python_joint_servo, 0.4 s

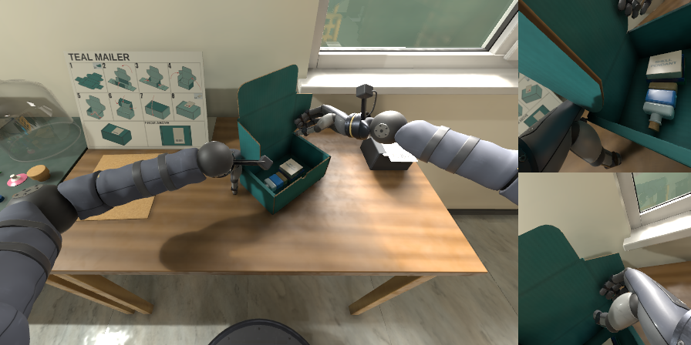R joints 75 53 -85 94 94 -18 56, 637 -116 916, 5 87 -50, 100 -6 0, 30, tips 15 24 125, 21 69 126, 4 69 126, -13 70 122, -27 72 109. L joints 63 31 -77 109 31 -82 71, 548 66 795, 4 -1 -100, -100 5 -4, 77, tips 14 -1 125, 23 -93 125, 6 -92 125, -10 -40 66, -21 -39 59. Torso joints 591. Base. Head 0 49. Camera 128 0 1300, 66 0 -75, 0 -100 0
right.servo_j([1.314, 0.919, -1.489, 1.639, 1.642, -0.308, 0.984])
right.gripper.move(0.030)
right.move_thumb(0.015, 0.024, 0.125)
right.move_index(0.021, 0.069, 0.126)
right.move_middle(0.004, 0.069, 0.126)
right.move_ring(-0.013, 0.070, 0.122)
right.move_little(-0.027, 0.072, 0.109)
left.servo_j([1.099, 0.546, -1.339, 1.895, 0.542, -1.431, 1.244])
left.gripper.move(0.077)
left.move_thumb(0.014, -0.001, 0.125)
left.move_index(0.023, -0.093, 0.125)
left.move_middle(0.006, -0.092, 0.125)
left.move_ring(-0.010, -0.040, 0.066)
left.move_little(-0.021, -0.039, 0.059)
torso.move(0.591)
base.move(0.000, 0.000, 0.000)
head.move(0.000, 0.851)

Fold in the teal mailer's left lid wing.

right.servo_j([1.310, 0.979, -1.516, 1.803, 1.298, -0.290, 1.342])
right.gripper.move(0.044)
right.move_thumb(0.015, 0.018, 0.125)
right.move_index(0.021, 0.076, 0.126)
right.move_middle(0.004, 0.076, 0.126)
right.move_ring(-0.013, 0.076, 0.122)
right.move_little(-0.027, 0.078, 0.109)
left.servo_j([1.088, 0.544, -1.352, 1.889, 0.524, -1.424, 1.247])
left.gripper.move(0.076)
left.move_thumb(0.015, -0.002, 0.125)
